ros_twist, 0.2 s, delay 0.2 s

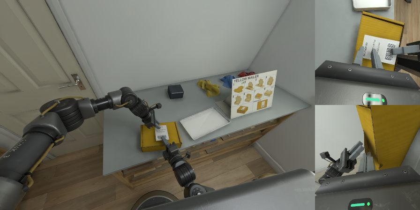R 425 -109 911, 96 23 -17, -18 2 -98, 0. L 514 -96 926, -5 -50 -87, -100 9 0, 22. Base. Head -11 46. Camera 129 -16 1518, 68 -13 -72, -19 -98 0

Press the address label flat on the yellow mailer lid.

right_twist: {linear: {x: -0.003, y: 0.000, z: -0.001}, angular: {x: 0.00, y: 0.00, z: 0.00}}
right_gripper: {position: 0.012}
left_twist: {linear: {x: -0.004, y: -0.002, z: -0.040}, angular: {x: 0.00, y: 0.00, z: 0.00}}
left_gripper: {position: 0.022}
cmd_vel: {linear: {x: 0.000, y: 0.000}, angular: {z: 0.00}}
head: {pan: 0.00, tilt: 0.00}
